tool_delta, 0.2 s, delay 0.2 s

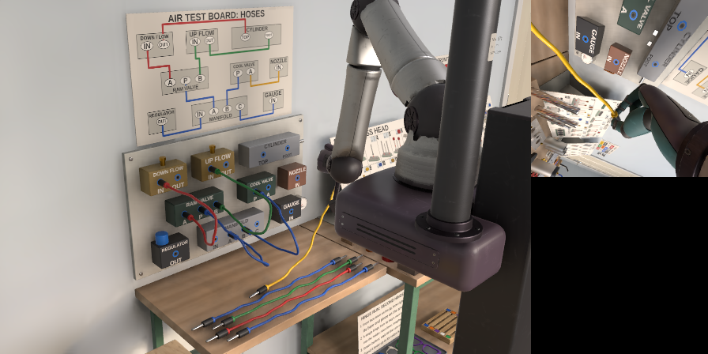R 217 498 1413, 59 30 75, -78 0 62, 3, tips 15 34 124, 16 59 126, 6 45 63, -10 43 56, -22 42 51. Base. Camera 1604, 0 35 94, 100 0 0

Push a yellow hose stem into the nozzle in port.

R519513498463518486497t501515496i502485495m500500500r500499500l501499501 B500500500
